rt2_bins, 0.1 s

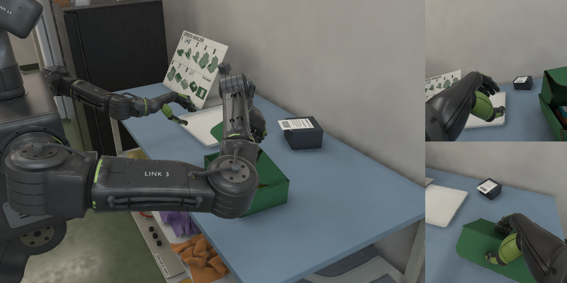R 557 6 945, -17 47 -87, 98 -5 -22, 58, tips 15 12 125, 21 84 125, 4 85 126, -13 88 121, -27 82 109. L 500 236 926, 68 -26 -69, -73 -30 -61, 36, tips 15 -21 125, 21 -72 126, 4 -72 125, -12 -73 122, -27 -75 109. Base. Camera 70 -802 1437, 39 79 -48, 89 -46 -3

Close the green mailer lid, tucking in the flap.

0 128 128 128 128 128 128 106 128 128 128 128 128 128 128 128 128 128 128 128 128 128 128 129 131 129 136 129 124 159 128 128 128 128 128 128 128 128 128 128 128 128 128 128 128 128 128 128
